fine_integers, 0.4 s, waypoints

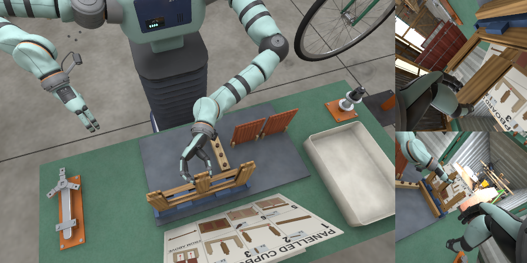R 416 -299 282, 18 6 -98, 92 34 19, 47, tips 12 10 105, 18 69 105, 4 69 105. L 652 -49 241, 100 9 0, -9 100 1, 31, tips 13 -17 104, 18 -60 105, 3 -61 105. Base. Camera 814 -98 832, -44 12 -89, 29 96 -2
41564,-29862,28159,17296,24717,2393,4683,1245,960,10453,1814,6900,10533,368,6906,10547,65229,-4877,24072,-681,15733,776,3066,1302,-1736,10440,1828,-6013,10513,320,-6111,10500,0,0,0

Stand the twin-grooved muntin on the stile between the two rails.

41567,-29824,28167,17194,24730,2393,4739,1250,966,10455,1817,6902,10531,371,6915,10547,65229,-4877,23672,-735,15732,836,1634,1592,-4777,9404,1729,-4015,9902,335,-5028,10177,-10,89,9
